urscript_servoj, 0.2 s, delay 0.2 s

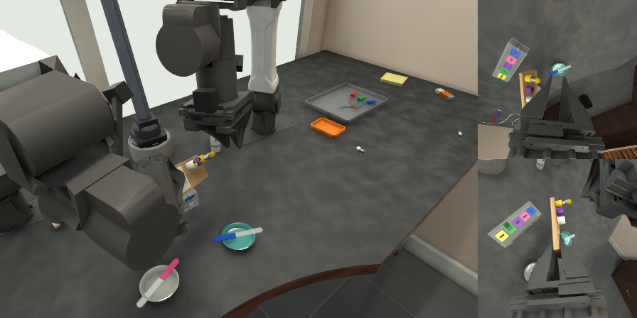R joints 24 17 94 69 45 45, 291 -41 154, -29 64 -71, 44 75 50, 8. L joints 52 9 86 77 97 -1, 263 77 157, 18 -4 -98, 79 61 12, 20. Camera 623 -146 447, -66 43 -61, 54 84 0
servoj([0.4199, 0.2955, 1.6355, 1.2082, 0.7911, 0.7913]) # right
rq_move(228) # right
servoj([0.9021, 0.1566, 1.5038, 1.3413, 1.6857, -0.0261]) # left
rq_move(187) # left

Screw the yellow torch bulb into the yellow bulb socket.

rq_move(255) # right
servoj([0.7114, 0.2775, 1.3801, 1.4852, 1.4394, 0.3486]) # left
